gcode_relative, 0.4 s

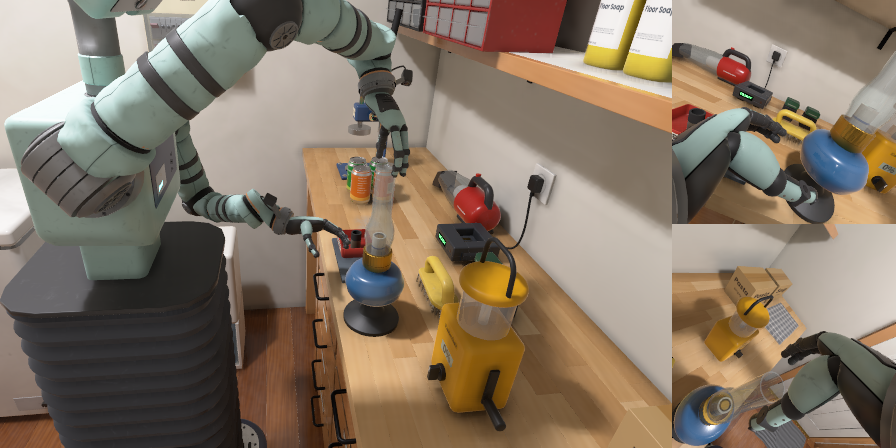R 479 -84 360, 0 0 -100, 16 -99 0, 76, tips 13 -5 104, 20 84 105, 5 83 105. L 396 12 124, 46 -82 -34, -87 -49 1, 70, tips 13 2 105, 17 -81 105, 4 -81 105. Base. Camera 283 -778 622, 13 87 -48, 99 -13 4

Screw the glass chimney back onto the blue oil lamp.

T1 G91 G1 X-40.6 Y-19.4 Z34.5 A-0.2 B0.0 C18.2 S75.6
T2 G91 G1 X-0.1 Y-0.4 Z0.0 A0.0 B0.0 C0.0 S70.4
